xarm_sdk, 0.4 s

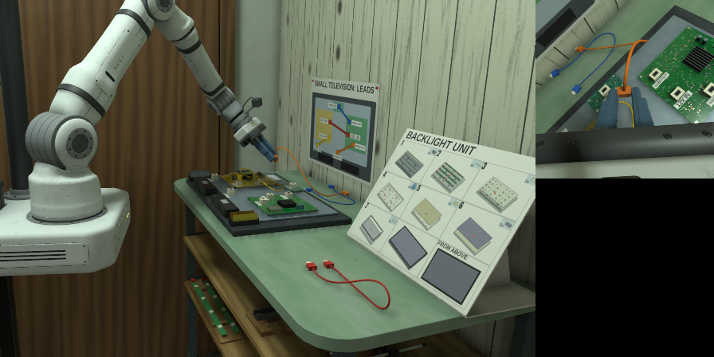R 567 348 140, 67 -22 -71, -46 -87 -16, 17. Base. Camera 330 -1092 426, 15 96 -24, 99 -15 2
arm.set_servo_cartesian([567.0, 348.5, 140.3, -167.0, -43.5, -36.9])
arm.set_gripper_position(130)
base.move(0.0, 0.0, 0.0)

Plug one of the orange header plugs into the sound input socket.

arm.set_servo_cartesian([488.9, 332.3, 137.5, -173.8, -49.8, -2.9])
arm.set_gripper_position(0)
